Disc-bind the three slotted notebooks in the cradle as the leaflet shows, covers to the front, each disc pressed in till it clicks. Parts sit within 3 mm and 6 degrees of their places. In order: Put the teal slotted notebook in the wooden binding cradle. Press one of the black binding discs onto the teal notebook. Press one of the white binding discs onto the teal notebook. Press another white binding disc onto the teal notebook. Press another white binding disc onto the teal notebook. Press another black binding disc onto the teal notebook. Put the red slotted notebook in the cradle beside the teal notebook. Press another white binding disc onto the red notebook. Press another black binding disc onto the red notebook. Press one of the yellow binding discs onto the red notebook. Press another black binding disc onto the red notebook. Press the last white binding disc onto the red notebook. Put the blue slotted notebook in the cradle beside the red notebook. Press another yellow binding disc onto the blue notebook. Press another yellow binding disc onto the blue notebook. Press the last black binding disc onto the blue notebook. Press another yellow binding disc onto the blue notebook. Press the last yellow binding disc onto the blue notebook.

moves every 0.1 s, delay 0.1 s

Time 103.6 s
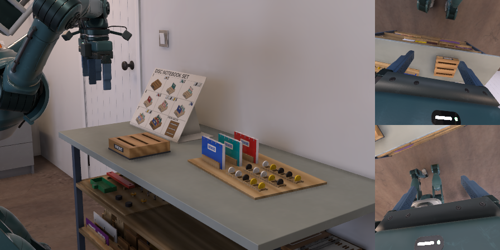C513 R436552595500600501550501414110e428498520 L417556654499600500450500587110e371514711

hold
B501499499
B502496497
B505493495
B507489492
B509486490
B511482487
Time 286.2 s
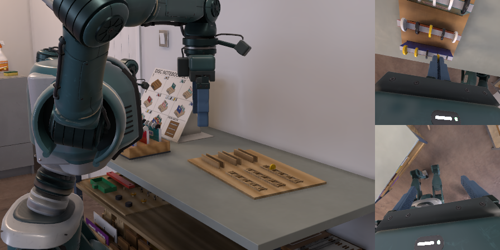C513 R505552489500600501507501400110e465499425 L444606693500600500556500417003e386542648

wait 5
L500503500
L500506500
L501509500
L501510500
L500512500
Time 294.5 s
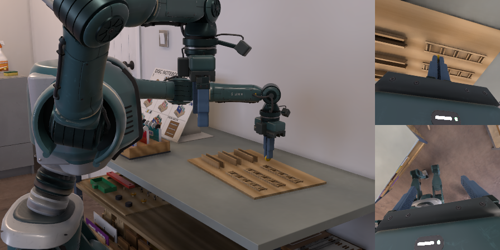C513 R505553489500600501507501400110e465499425 L562619643501600501547500412003e485563653

L452490519
L450492519499499501500
L450493519
L450493520500499501500
L450493520500498501500
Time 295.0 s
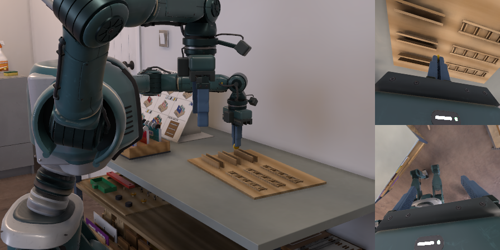C513 R505552489500600501507501400110e465499425 L535613654501600500549500413003e458559667

L450493519
L450493519499499501500
L450493520
L450493520500499500500
L450493520500498500500
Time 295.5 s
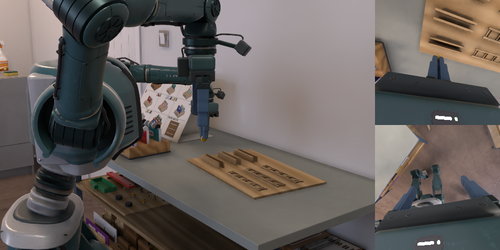C513 R505552489500600501507501400110e465499425 L508609665500600500551500414003e430550669

L451493519e452485490
L451493519e454489487
L451492519500499501500e455489484
L450493519499498501500e457488481
L450493520e460490479
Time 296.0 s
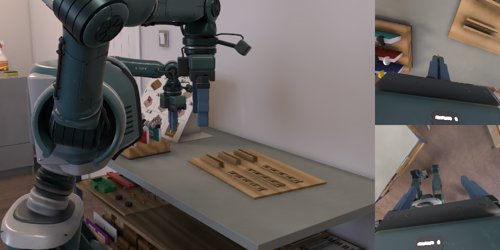C513 R505552489500600501507501400110e465499425 L480605675500600500553500415003e404543661

L450493520500499500500e465492478
L451495519e467494477
L452498518500499501500e471497478
L460504515500498501500
L474510510
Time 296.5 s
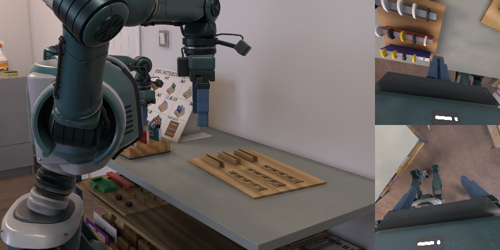C513 R505552489500600501507501400110e465499425 L453603686500600500555500417003e387540649

L487511506
L495506502
hold
hold
hold
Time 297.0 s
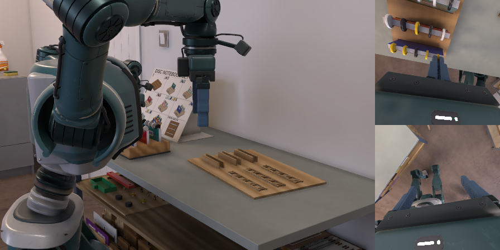C513 R505552489500600501507501400110e465499425 L448606688500600500556500417003e386540648

L500502500
L500505500
L500508500
L500510500
L500512501
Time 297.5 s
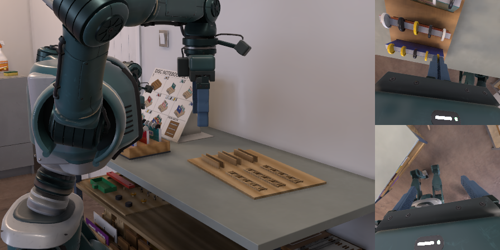C513 R505552489500600501507501400110e465499425 L448609688500600500556500417003e386540648

L500514500
hold
L500512500
L500506500
L500500500e498504499
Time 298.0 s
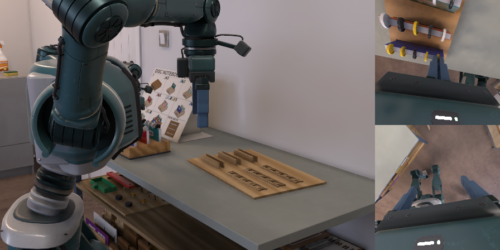C513 R505553488500600501507501400110e465499425 L448609688500600500556500417003e386540648

L500499500e498504499
L500499500
hold
hold
L500495500
L500492500
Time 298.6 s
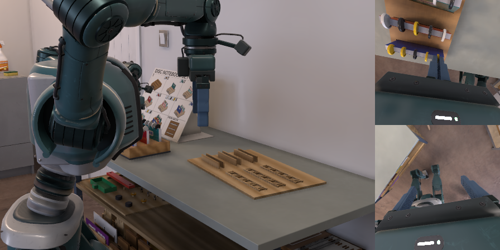C513 R505552489500600501507501400110e465499425 L448608688500600500556500417003e386541648

L500493500
hold
hold
hold
L500503500
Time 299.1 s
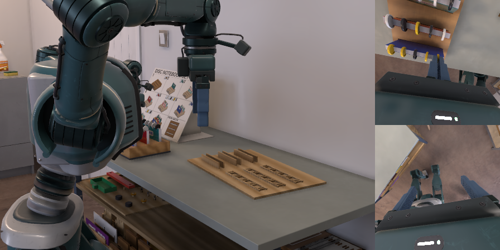C513 R505552489500600501507501400110e465499425 L448606688500600500556500417003e386540648

L500505500
L500506500
L500505500
hold
hold
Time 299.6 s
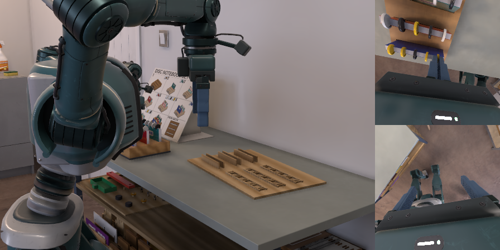C513 R505552489500600501507501400110e465499425 L448609688500600500556500417003e386541648

L500501500500500500517
hold
hold
hold
L501499499
L501491499
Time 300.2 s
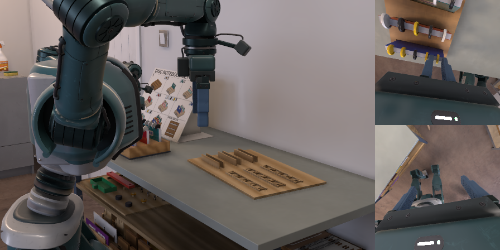C513 R505552489500600501507501400110e465499425 L448609688500600500556500417020e386541648

L500481500
L500469499
L502459497e498495497
L506456492
L510457487
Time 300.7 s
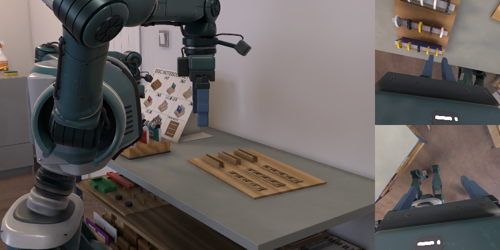C513 R505552489500600501507501400110e465499425 L449593687500600500556500417020e385537647

L513463481
L516470478
L515480480499500499500
L511490485
L505496492
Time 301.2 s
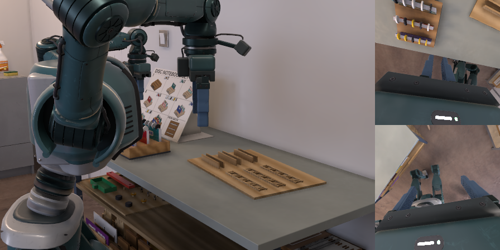C513 R505552489500600501507501400110e465499425 L456577677500600500556500417020e388533647

hold
L500500500500500500500
hold
hold
hold
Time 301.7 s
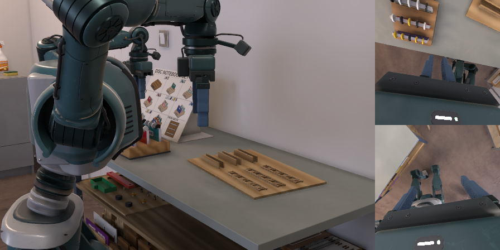C513 R505552489500600501507501400110e465499425 L456576675500600500556500417020e388533647

hold
hold
hold
hold
hold
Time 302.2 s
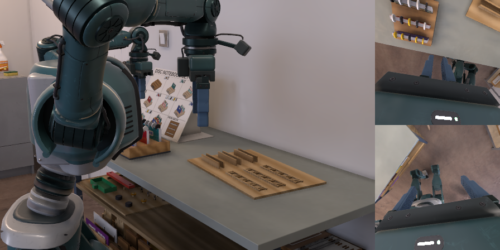C513 R505552489500600501507501400110e465499425 L456576675500600500556500417020e388533647

done
